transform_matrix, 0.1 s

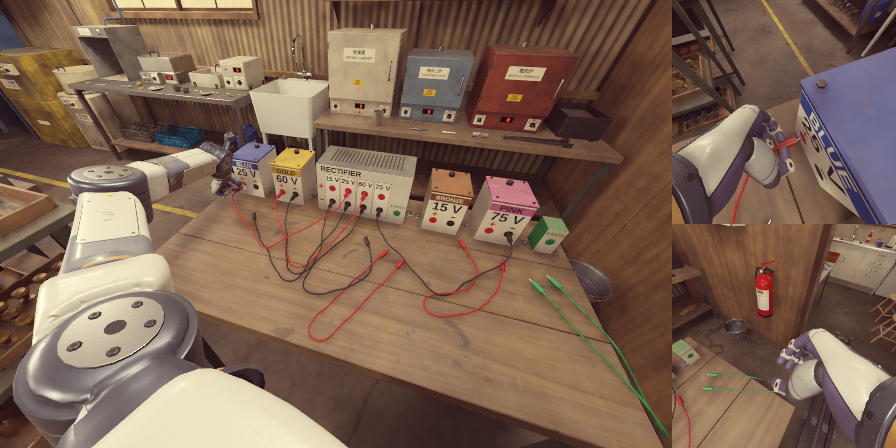R 525 -289 302, 42 28 -86, 55 -84 0, 22, tips 15 29 124, 21 65 126, 4 65 125, -12 66 122, -28 68 109. L 493 807 36, 52 -10 -85, 30 -91 29, 1, tips 18 -34 106, 18 -57 108, 7 -45 63, -10 -42 56, -22 -41 51. Base. Head 39 41. Camera 116 52 545, 59 47 -66, 62 -78 0
right matrix: 0.721 0.549 0.422 0.525 0.472 -0.836 0.280 -0.289 0.507 -0.003 -0.862 0.302; gripper: 0.022; thumb: 0.015 0.029 0.124; index: 0.021 0.065 0.126; middle: 0.004 0.065 0.125; ring: -0.012 0.066 0.122; little: -0.028 0.068 0.109
left matrix: 0.799 0.298 0.522 0.493 0.405 -0.909 -0.100 0.807 0.444 0.291 -0.847 0.036; gripper: 0.001; thumb: 0.018 -0.034 0.106; index: 0.018 -0.057 0.108; middle: 0.007 -0.045 0.063; ring: -0.010 -0.042 0.056; little: -0.022 -0.041 0.051
base: 0.000 0.000 0.000
head: 0.674 0.719

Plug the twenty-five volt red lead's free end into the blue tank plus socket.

right gripper: 0.021; thumb: 0.015 0.028 0.124; little: -0.027 0.068 0.109
left matrix: 0.799 0.299 0.522 0.497 0.405 -0.909 -0.099 0.808 0.445 0.291 -0.847 0.036; gripper: 0.000; thumb: 0.019 -0.041 0.104; index: 0.020 -0.049 0.104; ring: -0.010 -0.043 0.056; little: -0.021 -0.041 0.051
